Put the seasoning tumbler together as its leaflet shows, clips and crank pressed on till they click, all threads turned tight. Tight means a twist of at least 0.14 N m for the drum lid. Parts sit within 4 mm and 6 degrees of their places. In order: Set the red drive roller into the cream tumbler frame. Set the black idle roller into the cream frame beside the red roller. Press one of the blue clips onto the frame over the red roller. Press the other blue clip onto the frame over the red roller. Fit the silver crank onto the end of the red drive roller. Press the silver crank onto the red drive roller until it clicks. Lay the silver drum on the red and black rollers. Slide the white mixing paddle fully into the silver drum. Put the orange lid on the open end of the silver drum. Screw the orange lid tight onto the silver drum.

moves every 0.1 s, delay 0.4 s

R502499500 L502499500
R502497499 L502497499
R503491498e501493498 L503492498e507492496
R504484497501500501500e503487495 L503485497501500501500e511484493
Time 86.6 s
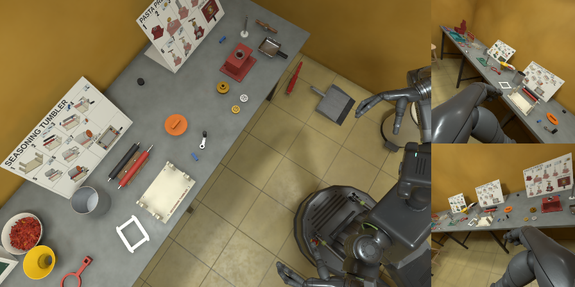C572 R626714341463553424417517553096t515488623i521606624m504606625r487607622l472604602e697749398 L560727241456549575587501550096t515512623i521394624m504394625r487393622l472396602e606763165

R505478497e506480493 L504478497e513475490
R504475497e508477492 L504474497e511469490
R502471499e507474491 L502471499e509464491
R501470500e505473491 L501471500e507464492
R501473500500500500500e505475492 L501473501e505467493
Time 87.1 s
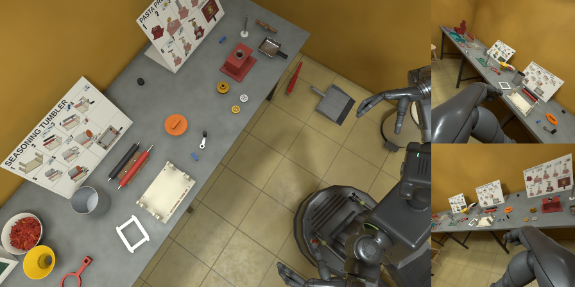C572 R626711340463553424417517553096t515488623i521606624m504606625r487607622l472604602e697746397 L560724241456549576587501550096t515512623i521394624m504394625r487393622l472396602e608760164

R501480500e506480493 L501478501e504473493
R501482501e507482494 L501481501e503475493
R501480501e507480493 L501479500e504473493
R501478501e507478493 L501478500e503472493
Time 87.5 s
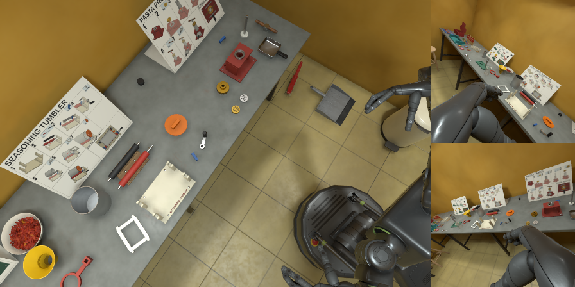C572 R627700339462553424417516553096t515488623i521606624m504606625r487607622l472604602e699736394 L561713240456548576587501550096t515512623i521394624m504394625r487393622l472396602e612747161

R501477501e506478493 L501477501e503471494
R500479501e505480494 L501479501e502473494
R500479502e505479493 L500478501e502472495
R500480501e505479494 L500479501e502473495
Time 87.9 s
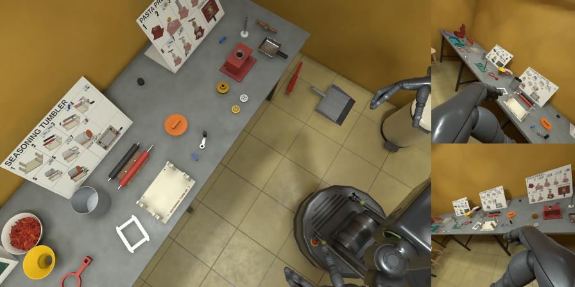C572 R627692339462553424416516553096t515488623i521606624m504606625r487607622l472604602e702728391 L561705240456548576587501550096t515512623i521394624m504394625r487393622l472396602e614736158

R500479501e505479494 L500479502e501473495
R500479502e505479494 L501478502e501472495
R500477502e505477494 L500476502e501470496
R500478502e504478494 L500477502e501471496
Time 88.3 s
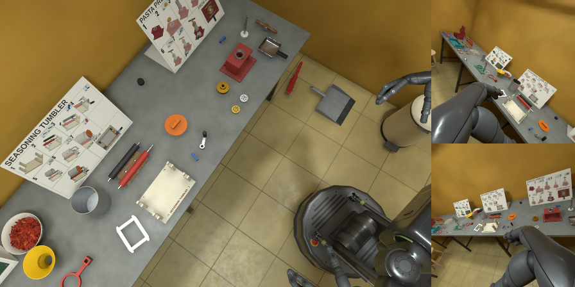C572 R627684339462553424417516553096t515488623i521606624m504606625r487607622l472604602e704719389 L561697240456548576587501550096t515512623i521394624m504394625r487393622l472396602e615725156

R500478502e504478494 L500477502e500471496
R500477502e503477494 L500476502e500470496
R499476503e504476494 L499475502e501468497
R499479503499500500500e504477495 L499478502e502469497
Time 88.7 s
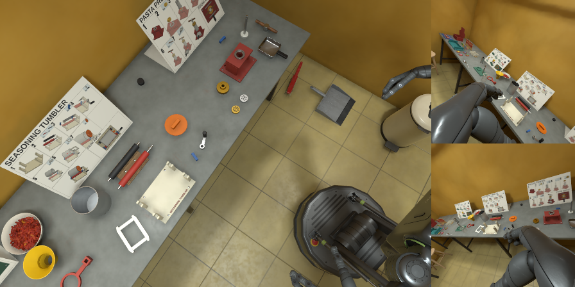C572 R627675340462553424417516553096t515488623i521606624m504606625r487607622l472604602e706711386 L561689240456548576587501549096t515512623i521394624m504394625r487393622l472396602e615714154

R499483503e506480496 L499482503499500500500e503472496
R500489503e504486498 L500488503e503479497
R500495503 L500494503e503488499
R500499503500500499500
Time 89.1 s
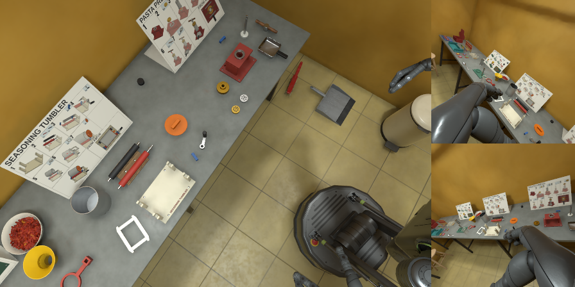C572 R627666340462553424417516553096t515488623i521606624m504606625r487607622l472604602e707702384 L561680240456548576587501549096t515512623i521394624m504394625r487393622l472396602e615702153

hold
hold
hold
hold
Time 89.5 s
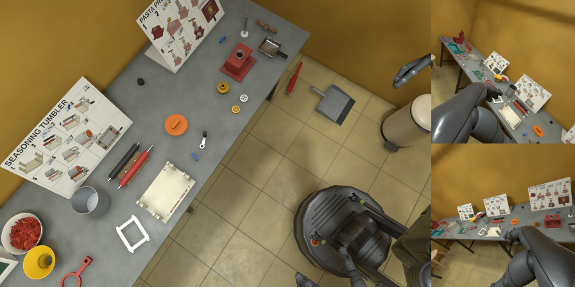C572 R626662340462553424417516553096t515488623i521606624m504606625r487607622l472604602e709696383 L560675241456549576587501549096t515512623i521394624m504394625r487393622l472396602e617694152

R501499500499500500500
R501499500496500500500
R502500498492499500500
R504500497488498500500e507508502
R507500496483497500500e511511503
